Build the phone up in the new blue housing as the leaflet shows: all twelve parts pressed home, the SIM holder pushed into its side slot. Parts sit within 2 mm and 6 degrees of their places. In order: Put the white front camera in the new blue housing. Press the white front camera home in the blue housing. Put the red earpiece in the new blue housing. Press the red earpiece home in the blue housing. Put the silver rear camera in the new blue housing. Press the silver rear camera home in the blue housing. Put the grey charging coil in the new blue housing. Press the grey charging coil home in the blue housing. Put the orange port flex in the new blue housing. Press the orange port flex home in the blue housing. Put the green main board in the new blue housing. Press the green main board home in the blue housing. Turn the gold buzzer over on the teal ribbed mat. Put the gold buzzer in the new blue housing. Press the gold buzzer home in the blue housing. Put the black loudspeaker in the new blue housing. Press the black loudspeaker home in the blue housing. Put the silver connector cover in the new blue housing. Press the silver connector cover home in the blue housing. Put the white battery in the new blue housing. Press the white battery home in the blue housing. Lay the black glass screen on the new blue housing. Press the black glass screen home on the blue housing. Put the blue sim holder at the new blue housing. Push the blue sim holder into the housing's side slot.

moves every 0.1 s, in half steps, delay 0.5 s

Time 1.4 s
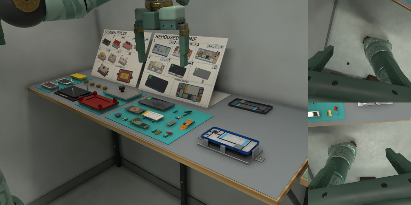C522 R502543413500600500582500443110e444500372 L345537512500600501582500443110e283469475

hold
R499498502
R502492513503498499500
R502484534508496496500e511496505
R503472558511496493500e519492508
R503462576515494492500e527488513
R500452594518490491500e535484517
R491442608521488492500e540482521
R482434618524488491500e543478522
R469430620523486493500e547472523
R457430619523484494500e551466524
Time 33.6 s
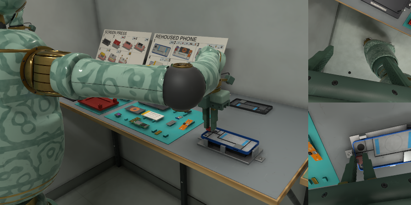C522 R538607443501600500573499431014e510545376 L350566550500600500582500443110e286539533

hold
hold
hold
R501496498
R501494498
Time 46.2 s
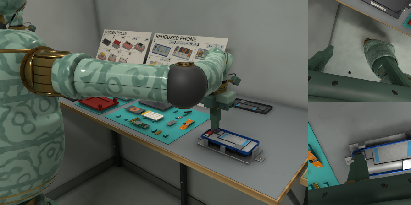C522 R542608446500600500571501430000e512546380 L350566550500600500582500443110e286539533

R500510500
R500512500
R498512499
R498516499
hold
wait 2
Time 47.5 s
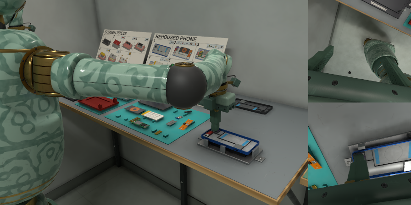C522 R542609446500600501571500430000e512546380 L350566550500600500582500443110e286539533

R419498573
R419498573499500502512
R419498573
R419500573502500501512e508498574
R419500573
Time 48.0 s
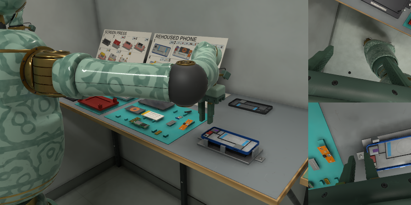C522 R532604455500600500571500430031e514546386 L350566550500600501582500443110e286539533

R419498573500500500512
R417498573
R417498573501500503511
R419498571
R419498571502500501512
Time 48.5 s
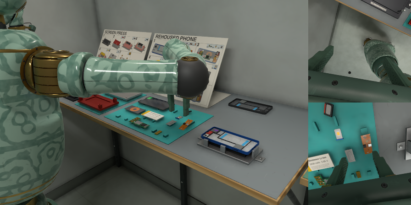C522 R513604473500600500571500430055e517547400 L350566550500600500582500443110e286539533

R419500573
R421502572500500500507
R433512561
R448524545
R469532524
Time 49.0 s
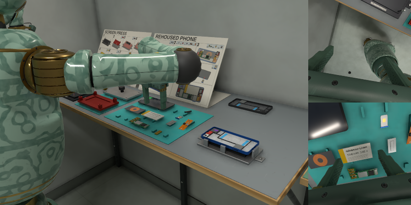C522 R490604494500600500571500430090e514547429 L350566550500600501582500443110e286539533

R488528511
R497516501
hold
hold
hold
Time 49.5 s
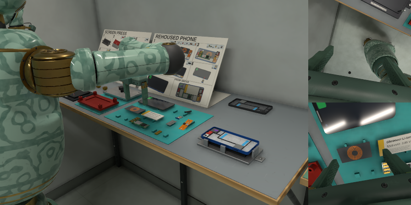C522 R473607510500600499571499430097e506549447 L350566550500600500582500443110e286539533

R500500500
R500502500500500500497
R500510500500498500497
R501520498
R499522497
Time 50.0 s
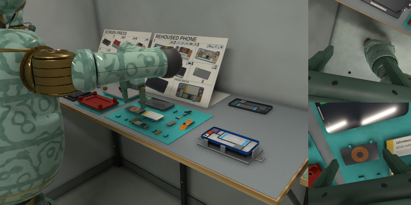C522 R472610511500600500571500430097e506550447 L350566550500600500582500443110e285539533

R499520497
hold
hold
hold
R500500500500500500496
hold
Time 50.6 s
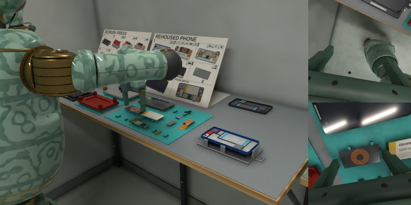C522 R472614510500600500572500430094e506552447 L350566550500600500582500443110e285539533

hold
hold
R501498498500500500494
hold
hold
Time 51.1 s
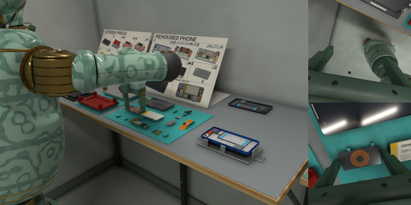C522 R472615511500600500572500430090e506553447 L350566550500600500582500443110e285539533

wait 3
R500480500
R501462498
R509448490
R522446477
R546464454
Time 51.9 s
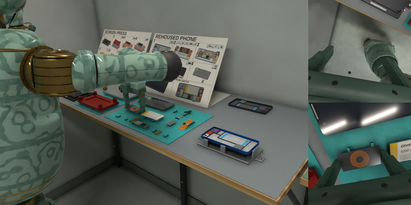C522 R472615510500600500572500430086e506553447 L350566550500600500582500443110e285539533

R569486433e538498420
R581498422e535508406
R584500417498500499500
R584500419499500497500
R584502419
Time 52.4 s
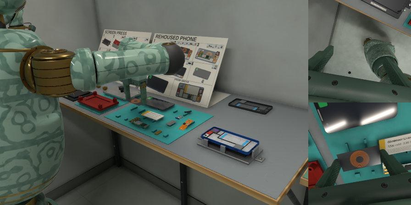C522 R475605507500600500572500430086e508547444 L350566550500600500582500443110e285539533

R586502420
R586500418498500499500
R584500417
R584500419496500499500
R584500419
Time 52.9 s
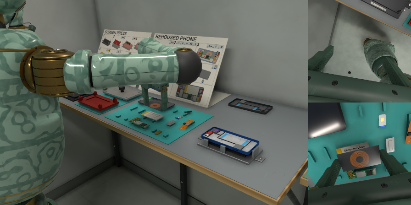C522 R496604487501600500572500430086e516547420 L350566550500600500582500443110e285539533

R584500419499500497500
R584500419
R586500420499500497500
R586500420
R583500421
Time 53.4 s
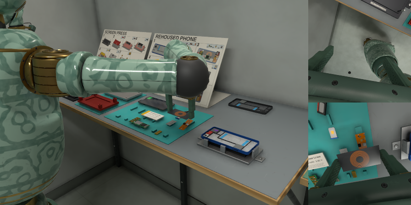C522 R521604463501600499572499430086e515546392 L350566550500600500582500443110e285539533

R578500426
R569504433499500497500
R548510454
R527514475
R512510489
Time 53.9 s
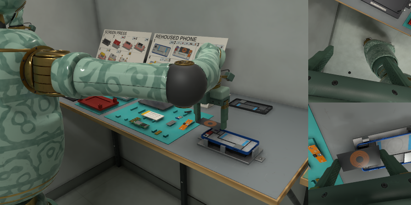C522 R543604442502600499572498431086e511545377 L350566550500600500582500443110e285539533

hold
hold
hold
hold
hold
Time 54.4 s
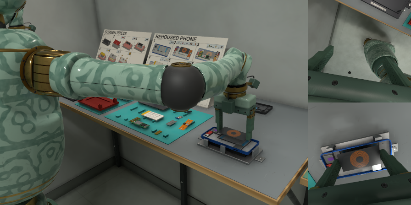C522 R554607431502600498572497431086e510544374 L350566550500600500582500443110e285539533

hold
R497498501
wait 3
R501504498498500499500
R503510499
R501512498
R501508498
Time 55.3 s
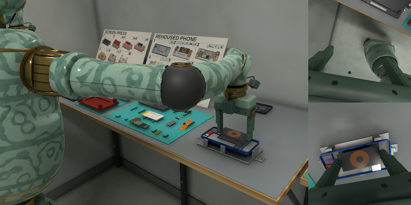C522 R554607431503600498572497431086e510544374 L350566550500600500582500443110e285539533

R501504498
R500502500499500502506
hold
hold
hold
R498498499
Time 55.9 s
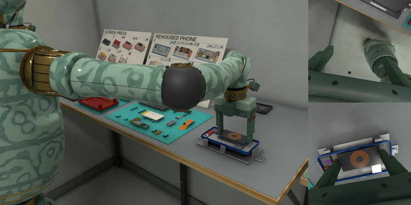C522 R554609431503600497572496431086e510545375 L350566550500600500582500443110e285539533

R498494499
R501488498
R501490498504502501500
R498496499505502504500
R498498499505500504500
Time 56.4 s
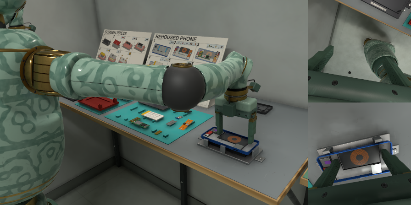C522 R554609431502600497572496431092e510545375 L350566550500600500582500443110e285539533

hold
hold
R500500500500500500460
R500500500500500500460
R500500500500500500460
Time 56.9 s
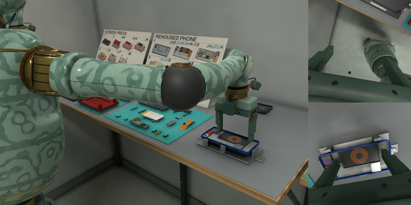C522 R554608431501600499571499430092e510545375 L350566550500600500582500443110e285539533

R499500497500500500460
R499498497500500500463
R500498500
hold
R500500500
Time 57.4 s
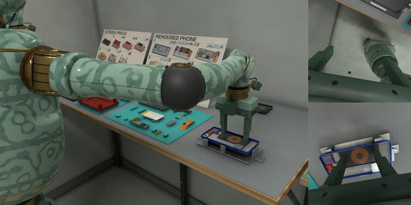C522 R554608431500600500572500430052e510545374 L350566550500600500582500443110e285539533

hold
hold
hold
R498506499
R498514499
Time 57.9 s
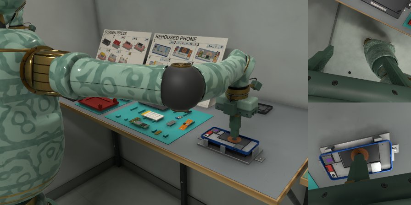C522 R554608431500600500572500430000e510545374 L350566550500600500582500443110e285539533

R501516498
R501514498
R500512500
R498514499
hold
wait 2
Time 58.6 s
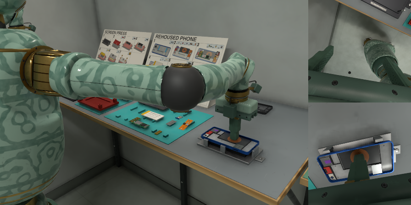C522 R554610431500600500572500430000e510545375 L350566550500600500582500443110e285539533

R498498499
R495480503500500500510
R484466518503502499507
R463462537506500495500
R444476558509500492504
R432492571512500489515
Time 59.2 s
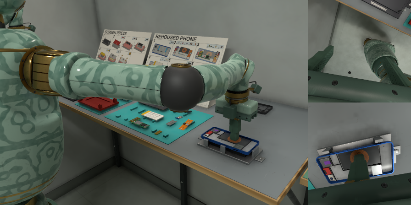C522 R554610431500600500572500430000e510545375 L350566550500600500582500443110e285539533

R425500579512500489500
R423500581512500489508
R423500581514500490500
R425500579514500490505e515502534
R434510570511500491500e515506540
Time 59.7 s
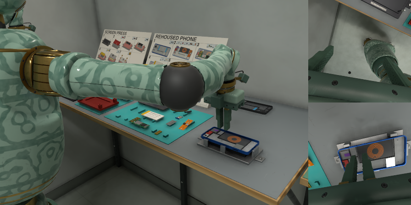C522 R544604442506600506571499430019e509544374 L350566550500600500582500443110e285539533

R447520555511498493500
R467528532
R485526514503500499500
R497516503
R498506499
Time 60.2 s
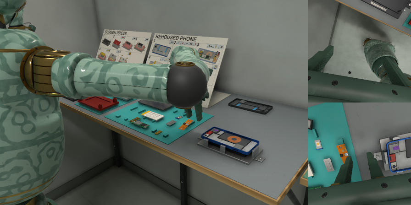C522 R526604462516598515571499430032e512546380 L350566550500600501582500443110e286539533

hold
hold
hold
hold
R501500498
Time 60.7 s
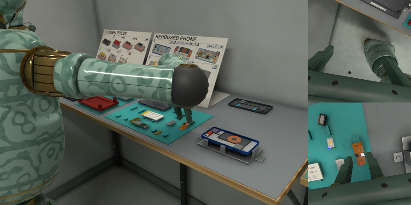C522 R520610468518597518571500430032e514548386 L350566550500600500582500443110e286539533

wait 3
R502508501500500500497
R503518503
R503520503
R501516503
hold
R500502500
hold
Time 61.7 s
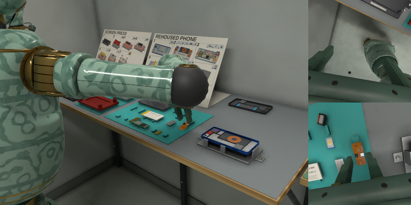C522 R521612468518597518571500430029e514549386 L350566550500600500582500443110e286539533

R500500500502500501496
hold
hold
R498498499500500500497
R500498500500500500493
